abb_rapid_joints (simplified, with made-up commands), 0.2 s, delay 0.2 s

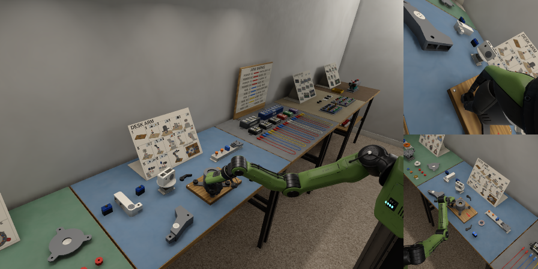R joints 41 27 77 -87 14, 624 -441 43, -11 -18 -98, 86 -50 -1, 10, tips 15 29 124, 16 64 126, 7 44 74, -10 41 65. Torso joints 593. Base. Camera 962 414 826, -26 -85 -46, -96 26 6
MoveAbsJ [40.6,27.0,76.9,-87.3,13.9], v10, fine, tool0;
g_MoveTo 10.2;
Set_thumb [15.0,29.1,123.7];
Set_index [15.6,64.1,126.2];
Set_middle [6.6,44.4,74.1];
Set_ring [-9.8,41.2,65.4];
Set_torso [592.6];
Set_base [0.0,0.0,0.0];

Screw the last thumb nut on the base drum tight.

MoveAbsJ [40.5,27.0,77.1,-87.4,14.0], v10, fine, tool0;
g_MoveTo 17.3;
Set_thumb [6.8,24.5,124.5];
Set_index [24.0,67.8,126.2];
Set_middle [6.6,44.4,74.0];
